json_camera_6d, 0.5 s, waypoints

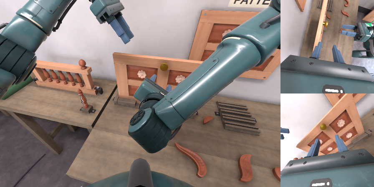R 67 -32 399, 24 -47 85, 82 57 8, 50. L -42 -190 413, 56 70 44, -23 65 -73, 36. Base. Head 0 42. Camera 500, 0 -74 -67
{"right": {"position": [0.067, -0.032, 0.399], "rotation": [0.517, -0.677, -0.524, 0.821, 0.566, 0.079], "gripper": 0.050}, "left": {"position": [-0.042, -0.190, 0.413], "rotation": [0.796, -0.301, -0.525, -0.233, 0.647, -0.726], "gripper": 0.036}, "base": [0.000, 0.000, 0.000], "head": [0.000, 0.733]}

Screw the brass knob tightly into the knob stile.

{"done": true}
